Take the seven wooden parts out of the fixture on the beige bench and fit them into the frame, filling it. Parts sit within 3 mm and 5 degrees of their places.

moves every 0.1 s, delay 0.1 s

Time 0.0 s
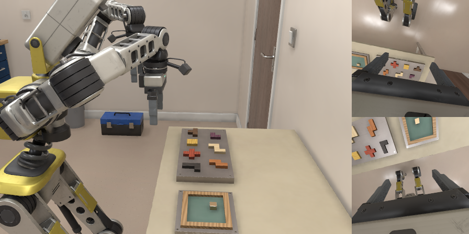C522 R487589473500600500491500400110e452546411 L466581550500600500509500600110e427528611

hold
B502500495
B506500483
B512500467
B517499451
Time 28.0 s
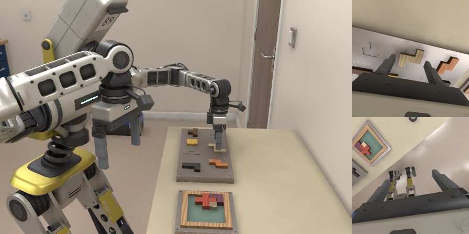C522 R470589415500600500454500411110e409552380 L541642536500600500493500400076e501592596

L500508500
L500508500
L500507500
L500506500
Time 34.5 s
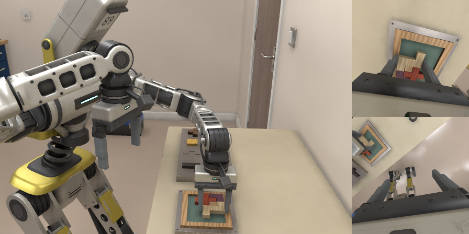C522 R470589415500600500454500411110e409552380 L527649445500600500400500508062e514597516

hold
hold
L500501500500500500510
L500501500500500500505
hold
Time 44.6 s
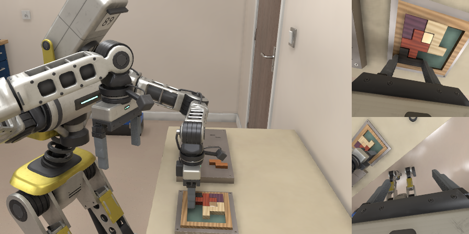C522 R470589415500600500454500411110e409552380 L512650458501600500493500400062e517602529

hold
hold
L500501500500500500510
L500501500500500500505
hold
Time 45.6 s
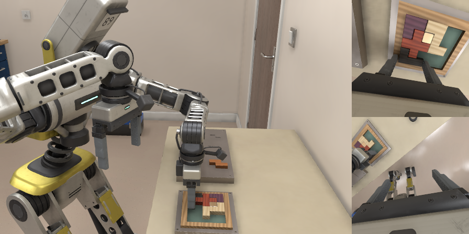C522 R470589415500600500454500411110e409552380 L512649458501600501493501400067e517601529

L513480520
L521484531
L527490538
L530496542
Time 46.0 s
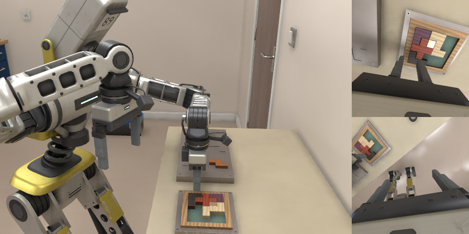C522 R470589415500600500454500411110e409552380 L518640466501600500493500400034e520597537

L530500544
L530500544
L530500543
L529500541
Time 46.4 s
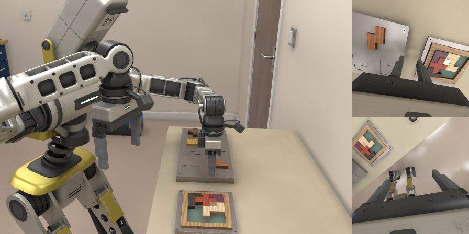C522 R470589415500600500454500411110e409552380 L531639485500600500493500400034e520596555

L525502536
L520503529
L514504521
L509505512
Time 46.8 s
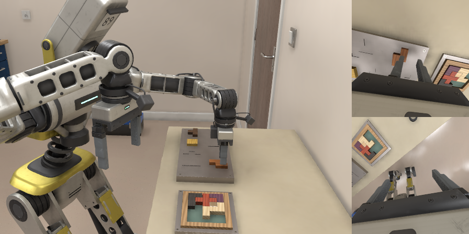C522 R470589415500600500454500411110e409552380 L541640500500600500493500400034e517595568

L505505506
L502505502
hold
hold
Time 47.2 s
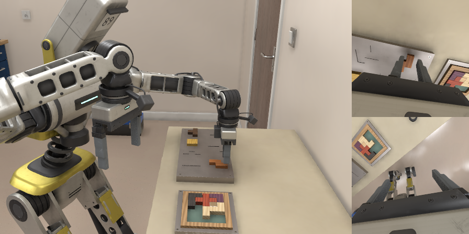C522 R470589415500600500454500411110e409552380 L544642504500600500493500400034e516595570

hold
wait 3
L500503500
L500506500
L500508500
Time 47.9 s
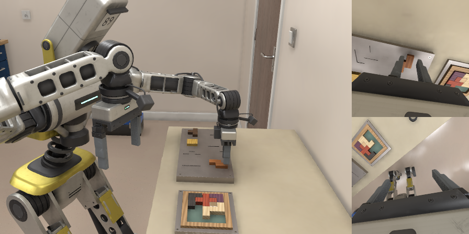C522 R470589415500600500454500411110e409552380 L544643504501600500493500400034e516595570

L500508500
L500507500
L500506501
L500504500
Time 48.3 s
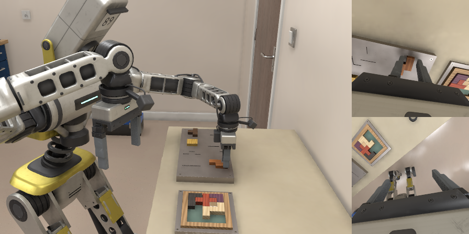C522 R470589415500600500454500411110e409552380 L544646504500600500493500400034e516596570

L500502500
hold
L500500500500500500477
hold
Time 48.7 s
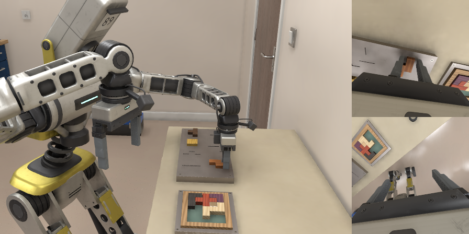C522 R470589415500600500454500411110e409552380 L544647504500600500493500400034e516597570

hold
hold
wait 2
L500494500
L499487499500501500500
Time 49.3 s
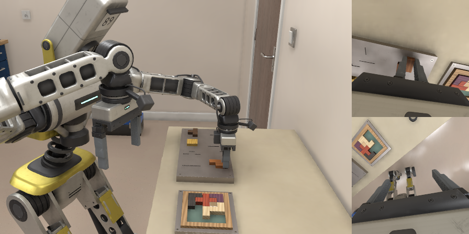C522 R470589415500600500454500411110e409552380 L544647504500600500493500400019e516597570

L497481495500504500500
L494480489500508500500
L490485482501513500500
L488492477501516500500
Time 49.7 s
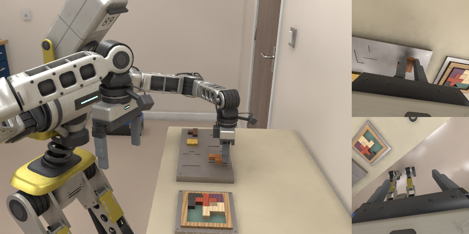C522 R470589415500600500454500411110e409552380 L543640501501600500487500401019e517595569

L487497475500518500500
L487499474499519500500
L486500474500519500500
L486500474500519500500
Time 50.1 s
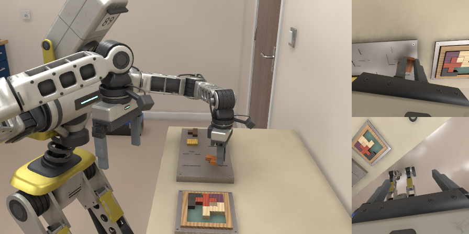C522 R470589415500600500454500411110e409552380 L537638491501600500462500408019e519594560

L486500474500519500500
L486500474500519500500
L486500473500519500500
L486500473500519500500
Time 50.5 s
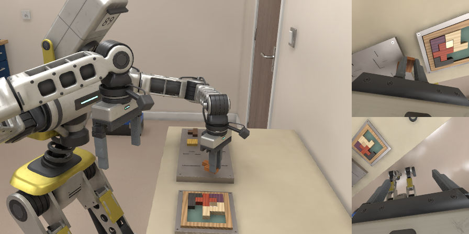C522 R470589415500600500454500411110e409552380 L531638480501600500437501422019e521594550

L486500474500518500500
L486500474499518500500
L486500474499519500500
L486500474500519500500
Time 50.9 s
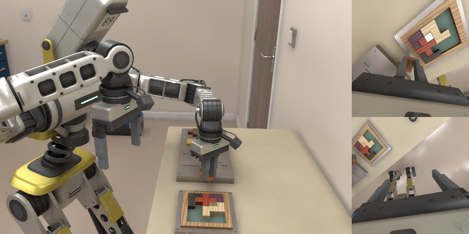C522 R470589415500600500454500411110e409552380 L525638468501600500418501443019e521594539

L486500474500519500500
L486500474500519500500
L486500474500519500500
L486500474500519500500
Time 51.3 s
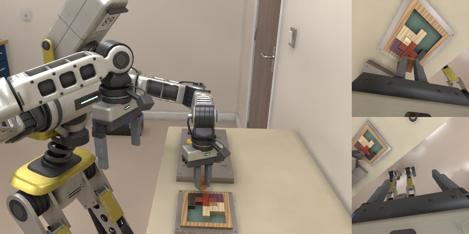C522 R470589415500600500454500411110e409552380 L519638457500600500405500469019e519593528

L487501475500518500500
L488502476500517500500
L489504480499514500500
L492507484499511500500
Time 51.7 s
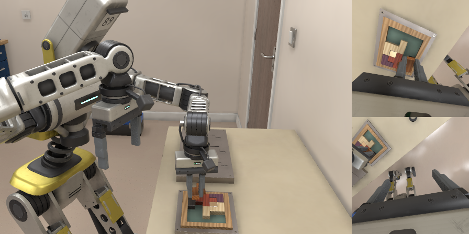C522 R470589415500600500454500411110e409552380 L514638446500600501400500496019e516592517

L495509491500507500500
L498509495500504500500
L499508498
L500506500
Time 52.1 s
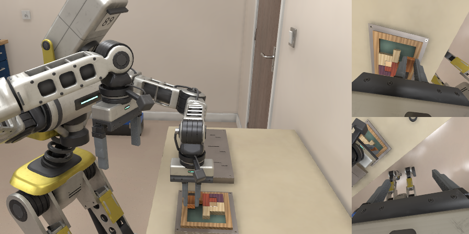C522 R470589415500600500454500411110e409552380 L511642441500600500400500508019e513593513

L500504500
L500503500
hold
hold
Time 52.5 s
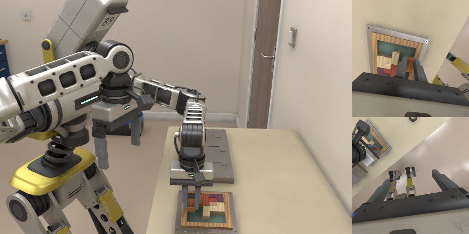C522 R470589415500600500454500411110e409552380 L511644441500600500400500508019e513594513

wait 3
L500502499
L501504499
L500505499
L500504500
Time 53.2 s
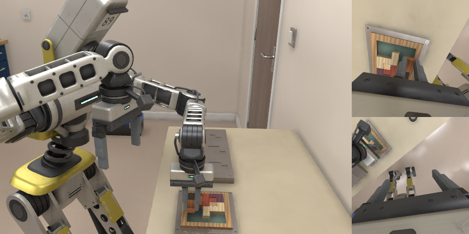C522 R470589415500600500454500411110e409552380 L511645441500600500400500508019e513594513

L500503500
L500503500
L501503500
L501502501
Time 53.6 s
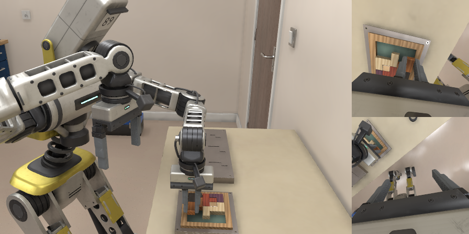C522 R470589415500600500454500411110e409552380 L511646441500600500400500508019e513595513

L501503501
L500504500
L499505500
L499505500
